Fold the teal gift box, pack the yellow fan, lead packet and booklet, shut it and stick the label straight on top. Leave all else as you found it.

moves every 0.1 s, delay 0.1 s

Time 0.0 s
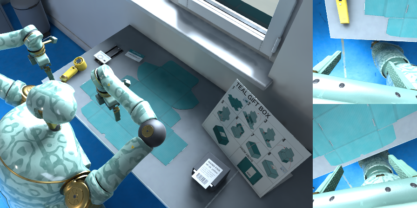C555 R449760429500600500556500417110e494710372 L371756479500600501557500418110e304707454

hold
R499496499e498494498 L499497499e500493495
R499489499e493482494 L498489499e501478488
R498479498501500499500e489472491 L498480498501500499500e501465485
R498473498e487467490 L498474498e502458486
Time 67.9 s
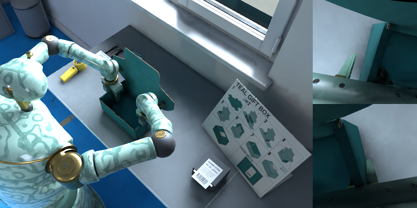C555 R488810435501600500570500429010e502726371 L443807482500600500570500429045e376739504

R502510496495500496500e497499511
R503509495494499495510e496498513
R503509495493500494500
R504509494493500494509
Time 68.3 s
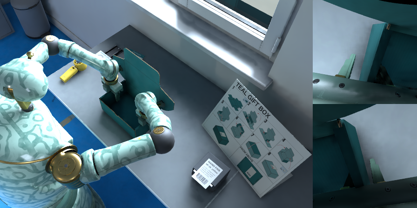C555 R489810434506600495570493429026e502724373 L443807482500600500570500429045e376739504

R504509494493500494500
R504509494493500494508
R503509495494500496500
R502509496496500497500
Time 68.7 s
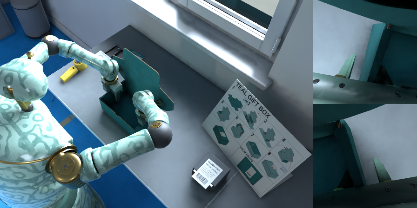C555 R490810433513598488569482430043e500722377 L443807482500600500570500429045e376739504

hold
hold
hold
R493501504506500508500
R488493509513500515500
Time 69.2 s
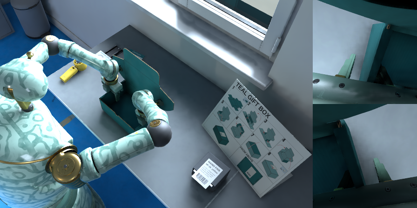C555 R491810432514598487569481430043e499721379 L443807482500600500570500429045e376739504

R491492508511500511500
R496494503505500504500
L499500500
hold
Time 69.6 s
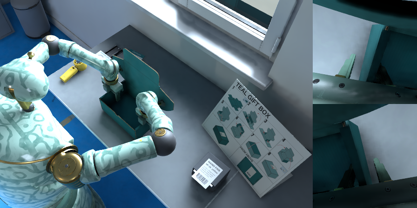C555 R488807435500600500570500429043e502723371 L443807482500600500570500429045e376739504

hold
hold
R499487500 L499487497
R499472500 L500472494
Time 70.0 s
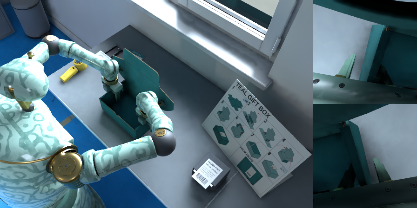C555 R488807435500600500570500429043e502723371 L443807482500600500570500429045e376739504

R500455500 L500455495
R500447498499500500517 L498447499500500500533
R503452491 L490453508
R506463481 L479466517
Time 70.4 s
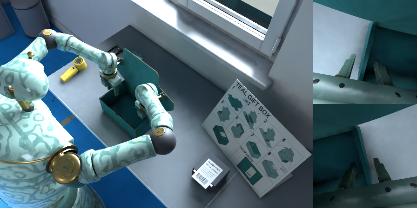C555 R488791435500600500570500429051e502714368 L443790481501600500570500429047e375728505

R513473466500500500500 L464480529500499501500
R518476453 L451488539500498501500
R520480444 L444495544
R521482443 L442500545500498500500
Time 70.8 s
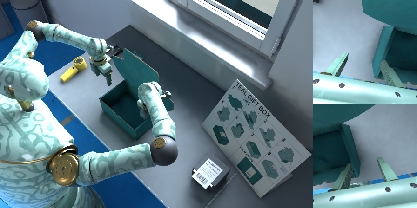C555 R493778422500600500570500429060e503708352 L430780492501600500571500430078e360722510

R520486447 L442505545
R517489455 L443507545500499501500
R512493467 L443510545500499501500
R507496479 L444514544500498501500
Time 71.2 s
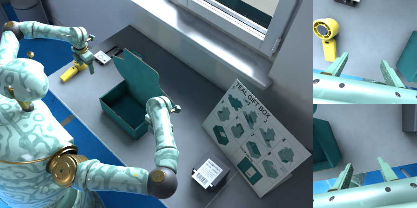C555 R501771401500600501571501429060e501710328 L406781510501600500573499431078e333725512

R503498490 L451520538
L461523531
L475522519
L488518509
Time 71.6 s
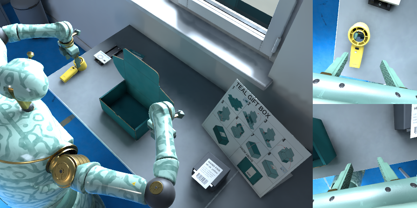C555 R503770395500600500571500429060e500712323 L385789525501600499574499432078e315730508

L496510503
hold
hold
hold
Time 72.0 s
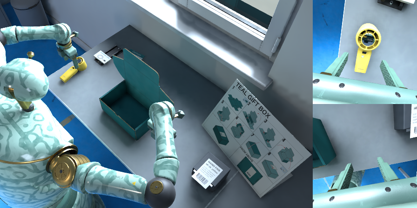C555 R503770395500600500570500429060e500711323 L382794528500600500574500432078e314731507

hold
L498509498500498500500
L496518496
L497528497500498500500
L499532498
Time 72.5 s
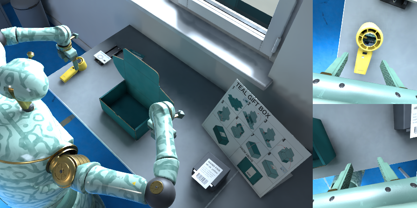C555 R503770395500600500570500429060e500711323 L382797527500600500575500434078e313732507

L500527499
L499518499500500500460
L499509500500500499460
L499504500500500499460
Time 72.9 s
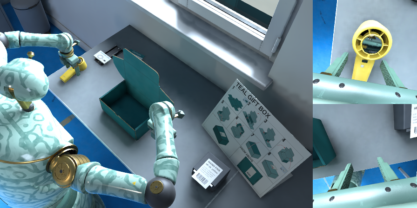C555 R503770395500600500570500429060e500711323 L381809527499600500575500434077e315736507

L499501500500500500460
L499501499500500500490
L499501499500500500490
L500501499500500500490
hold
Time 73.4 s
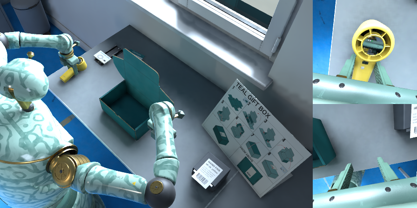C555 R503770395500600500570500429060e500711323 L381809527500600500575500434043e314736507

hold
hold
L499494499
L500486499500501500500
L504475495500504500500
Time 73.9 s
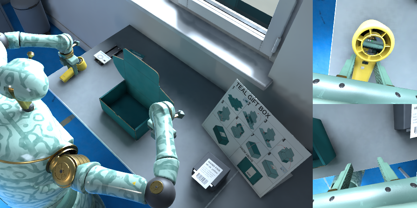C555 R503770396500600500570500429060e500711323 L381808527500600500575500434043e314736507

L511467489500508500500
L522463478500515500500
L532464468500522500500
L539468461500525500500e533488510
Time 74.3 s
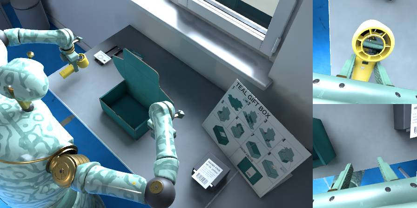C555 R503770395500600500570500429060e500711323 L388795521500600500564500423043e316733508

L542472458500527500500
L543476457500528500500
L543480456500528500500
L544482456499529499500
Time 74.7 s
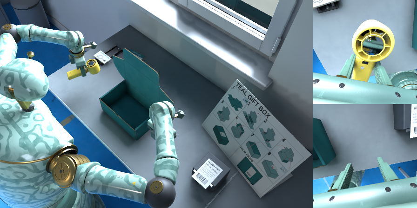C555 R503770395500600500570500429060e500711324 L406784504499600500530501405043e332728512

L544484455499530499500
L544486454499530499500
L544488454500530499500
L545490454500530499500
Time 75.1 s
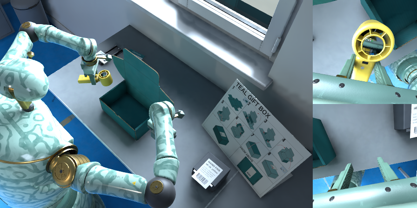C555 R503770395500600500570500429060e500711324 L424778485499600500487500401043e354725511

L545493454499530499500
L545496453499529499500
L544498454499528499500
L541501458500523498500
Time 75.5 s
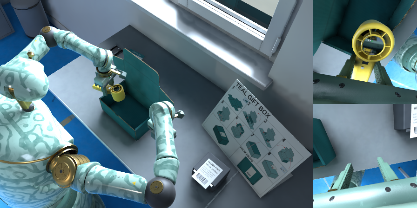C555 R503770395500600500570500429060e500711324 L443776466499600500447499415043e379725503

L536504465500518498500e538513471
L525506477499511499500
L516506487
hold
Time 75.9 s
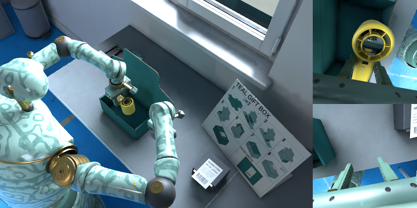C555 R503770395500600500570500429060e500711324 L457778453499600500429499430043e395729492

L502501499
hold
hold
hold
hold
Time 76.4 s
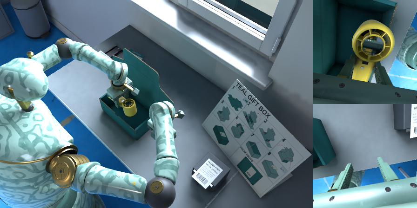C555 R503770395500600500570500429060e500711324 L458779453499600500429499429043e397730490

L499498500
hold
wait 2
L501513501500500499500
L502529502
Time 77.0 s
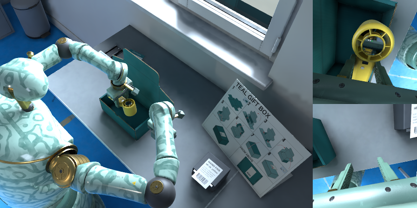C555 R503770395500600500570500429060e500711323 L458779453500600500429500429043e397730490

L502545501
L501551500
L500546499
L500535500
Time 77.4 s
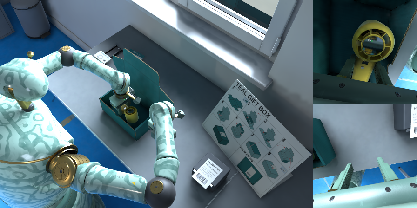C555 R503770395500600500570500429060e500711324 L459798454500600500429500430043e396741489

L500522500
L499515499500500499511
L499508499
hold
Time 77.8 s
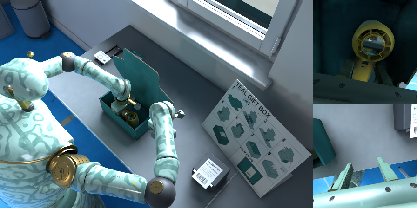C555 R503770395500600500570500429060e500711323 L459808454500600500429500430053e395749488

hold
hold
hold
hold
L499492500
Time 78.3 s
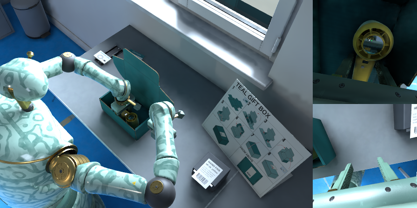C555 R503770395500600500570500429060e500711324 L459808454501600500429500430054e395750488

L499483500
L500469500
L500458499
L499449500e504468504
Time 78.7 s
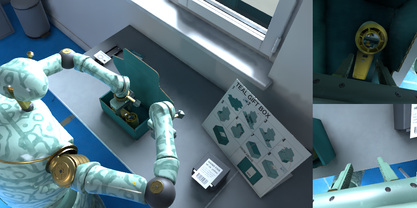C555 R503770395500600500570500429060e500711324 L459799454501600500429501430054e396745489

L497449502500499501540
L490463509500493500540
L480478519501486499540
L468492532500478498521
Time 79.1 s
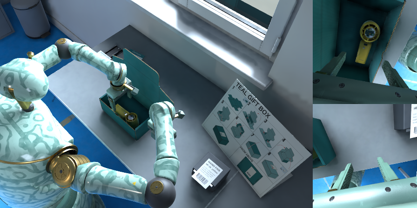C555 R503770395500600500570500429060e500711324 L456781456502600500434501425098e395732492

L460500542500472498500
L458504549500468497500
L461504552500468497500e444501526
L465503555500468498500e446503520
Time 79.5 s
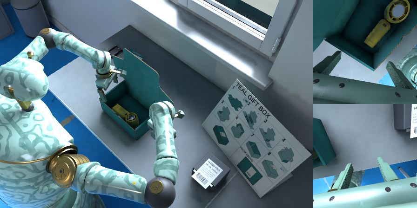C555 R503770395500600500570500429060e500711323 L440781474506600502469504405110e376729505

L470503557500468498500
L474504559500468497500
L478504561500469497500
L483505563500471497500
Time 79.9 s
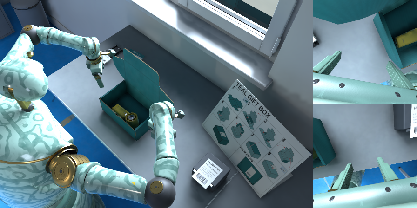C555 R503770395500600500570500429060e500711323 L428782498510599504515503401110e355730511

L487507563500472498500
L489510563501474498500
L491513563501476498500
L493517562501478497500
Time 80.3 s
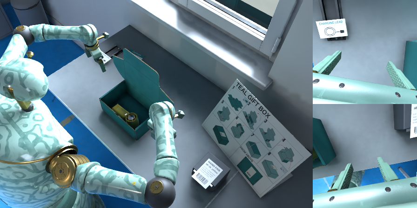C555 R503770395500600500570500429060e500711323 L422786524511599508552501414110e345731512

L495521559501481497500
L497523552501486498500
L499525543501491499500
L500521527
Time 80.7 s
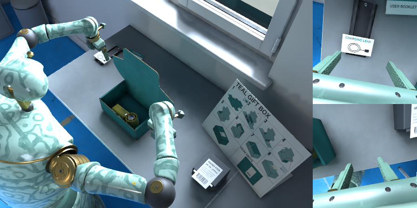C555 R503770395500600500570500429060e500711323 L420795548511599510571499430110e347736512

L501515514
L501508505
hold
hold
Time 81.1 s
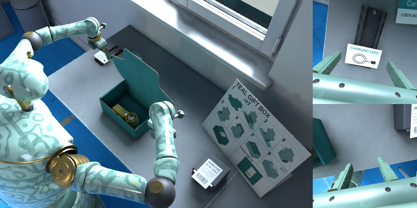C555 R503770395500600500570500429060e500711324 L420800554511599511573500431110e351740511

hold
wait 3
L501500499
hold
L500499499
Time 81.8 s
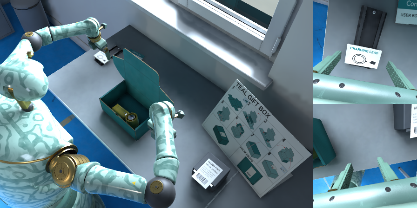C555 R503770395500600500570500429060e500711324 L420800554511599512572500431110e351740511

hold
hold
L496505499
L494510499499500500500
L495512500
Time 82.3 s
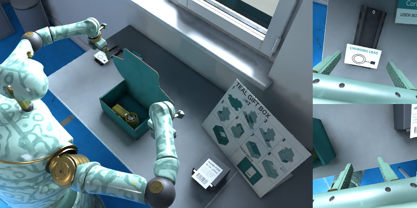C555 R503770395500600500570500429060e500711324 L420801553511599512572500431110e351740511

L499510501
L501510501
L501509501
L500506500
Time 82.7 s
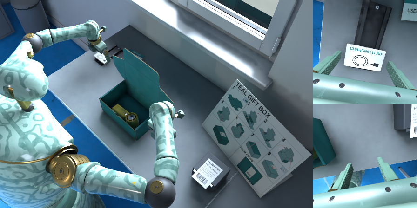C555 R503770395500600500570500429060e500711324 L419806554511599511572499431110e351742511

L500502500
hold
hold
L500500500500499500470
hold
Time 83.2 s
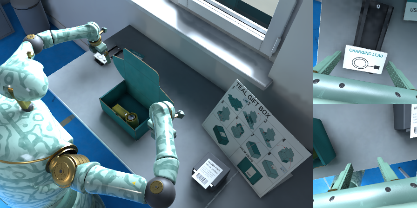C555 R503770395500600500570500429060e500711324 L419808554511599511572500431110e352743510

hold
hold
hold
hold
L499493499
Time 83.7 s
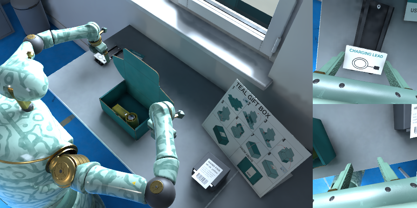C555 R503770395500600500570500429060e500711324 L419808554511599511573500431093e352743510

L499485498
L498475492
L497469483500501500500
L496466466
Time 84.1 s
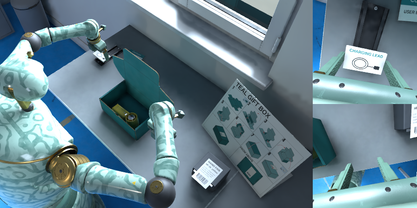C555 R503770395500600500570500429060e500711324 L419801552511599511573500432093e350741511

L497466450500501501500e478479503
L499470441
L504475438499501501500
L510479437
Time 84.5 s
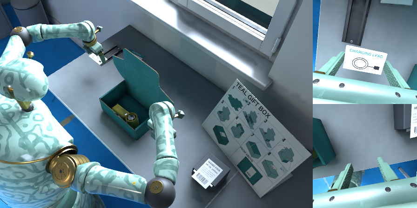C555 R503770395500600500570500429060e500711324 L419788531511599512572500431093e342733512

L516482438
L524484439499501501500
L530487442
L536491444500501500500
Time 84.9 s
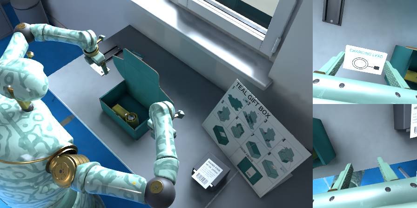C555 R503770395500600500570500429060e500711324 L427781506511599511572500430093e348728512

L539494446
L542497449
L545499451499501500500
L546503452
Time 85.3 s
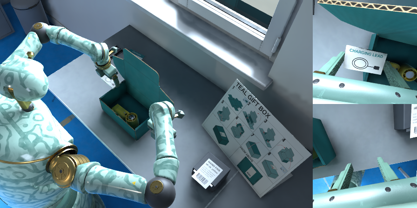C555 R503770395500600500570500429060e500711324 L444779485511599511571500430093e369723507

L547506454500501499500
L543509459
L537511466
L526510477
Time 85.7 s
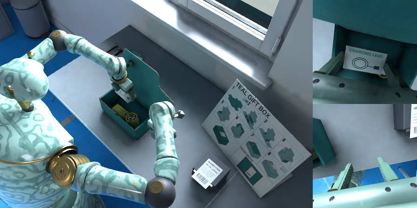C555 R503770395500600500570500429060e500711324 L463782467510599511571501429093e391723495

L516508488
L507505496
L502502499
hold
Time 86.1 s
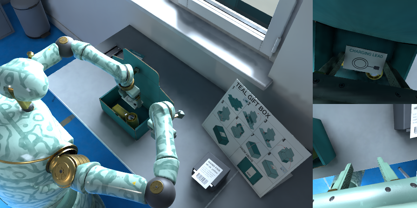C555 R503770395500600500570500429060e500711324 L469785462511599511570500429093e399726488

hold
hold
hold
L499499501
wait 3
L503511502
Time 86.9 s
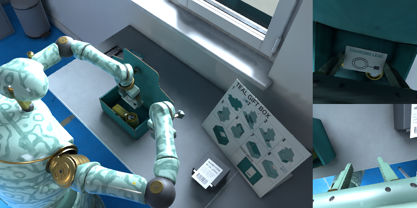C555 R503770395500600500570500429060e500711323 L469785462511599511570500429093e399726488

L507525505
L507540505499500500500
L505546503
L502542502
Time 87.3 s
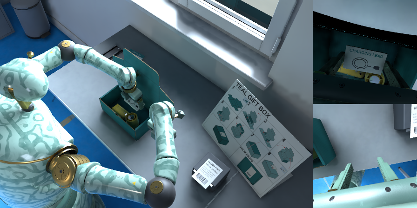C555 R503770395500600500570500429060e500711323 L471794464511599511570500429093e400732487

L501531501
L500522500
L499515499500500499517
L499508499
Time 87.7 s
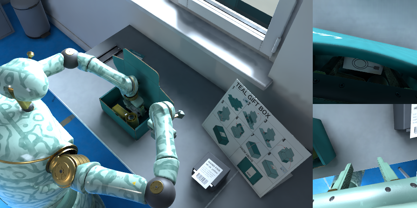C555 R503770395500600500570500429060e500711323 L472809465511599510570500429093e400742485

L500502499500500500500
L500500500
hold
hold
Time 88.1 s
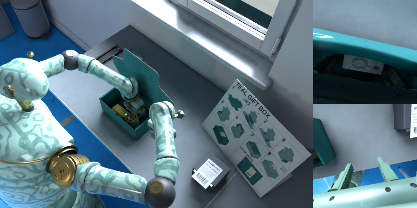C555 R503770395500600500570500429060e500711323 L472811465511599511570500429110e400743485

L499492499
L498482498
L496468497
L494458496
